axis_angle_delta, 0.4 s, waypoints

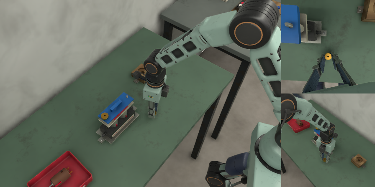R 481 -103 900, 0 0 -100, -4 -100 0, 25. Base. Camera 333 531 1841, 19 -59 -79, -95 -31 1

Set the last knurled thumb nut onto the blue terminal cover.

position: 1.6 0.4 10.7; rotation: -0.01 0.01 1.00 24.9; gripper: 1.5
base: 0.0 0.0 0.0
